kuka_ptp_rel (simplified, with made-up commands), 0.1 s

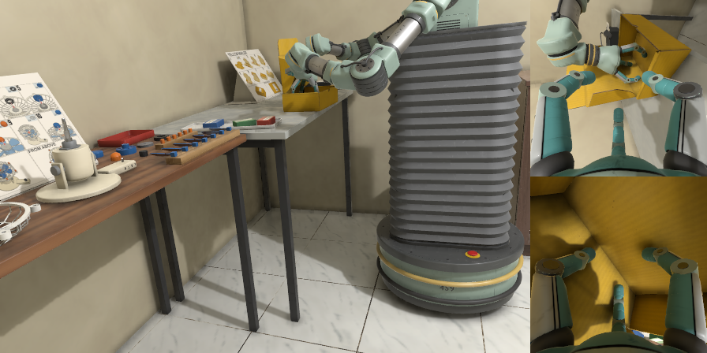R joints 57 18 -61 87 79 -117 -21, 599 -97 796, 33 -4 -94, -38 91 -18, 75, tips 0 -46 147, 39 23 147, -39 23 146. L joints 35 39 -33 99 125 -66 -7, 522 87 922, 20 -94 -28, -54 13 -83, 75, tips 0 46 147, 39 -23 147, -40 -23 147. Torso joints 324. Base. Camera 65 1673 1029, 37 -88 -30, -93 -36 -10

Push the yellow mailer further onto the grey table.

R: PTP_REL {A1 0.65, A2 -0.70, A3 0.36, A4 -2.83, A5 -0.66, A6 2.08, A7 -4.12}
R: GRIP(75.3)
L: GRIP(75.9)
